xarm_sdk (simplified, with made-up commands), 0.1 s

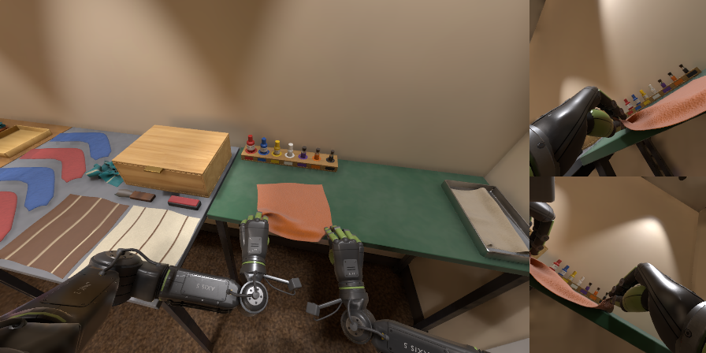R 481 -111 35, 93 20 -30, 29 7 95, 0, tips 15 41 125, 24 49 125, 7 48 126, -10 40 65, -21 39 58. L 491 92 30, 87 13 -48, -47 -7 -88, 0, tips 15 -38 126, 24 -51 126, 7 -50 127, -10 -40 63, -21 -39 57. Base. Head 10 42. Camera 104 14 567, 73 13 -67, 18 -98 0
right.set_servo_cartesian([481.4, -111.1, 35.0, 107.6, 0.3, 102.4])
right.set_gripper_position(0)
right.move_thumb(15.1, 40.7, 125.4)
right.move_index(23.8, 49.1, 125.4)
right.move_middle(7.0, 47.8, 126.3)
right.move_ring(-10.1, 40.2, 64.6)
right.move_little(-21.0, 38.9, 58.3)
left.set_servo_cartesian([490.8, 92.4, 29.8, -118.5, 0.3, -81.5])
left.set_gripper_position(0)
left.move_thumb(15.4, -38.1, 125.5)
left.move_index(24.3, -50.6, 125.6)
left.move_middle(6.6, -49.5, 126.8)
left.move_ring(-9.9, -40.1, 63.4)
left.move_little(-21.0, -38.8, 57.2)
base.move(0.0, 0.0, 0.0)
head.move(10.1, 42.1)

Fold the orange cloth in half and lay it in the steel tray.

right.set_servo_cartesian([481.1, -110.7, 33.9, 107.6, 0.3, 102.4])
right.move_thumb(16.3, 55.9, 120.6)
right.move_index(22.0, 43.9, 123.6)
right.move_middle(5.4, 40.7, 122.6)
right.move_ring(-10.1, 40.2, 61.6)
right.move_little(-20.1, 38.9, 55.3)
left.set_servo_cartesian([489.7, 91.7, 28.8, -118.5, 0.3, -81.5])
left.move_thumb(15.7, -54.2, 120.0)
left.move_index(22.0, -43.6, 122.8)
left.move_middle(5.6, -41.2, 122.4)
left.move_ring(-9.9, -40.1, 60.4)
left.move_little(-20.0, -39.8, 54.2)
base.move(-0.2, -0.1, 0.0)
head.move(10.2, 42.1)
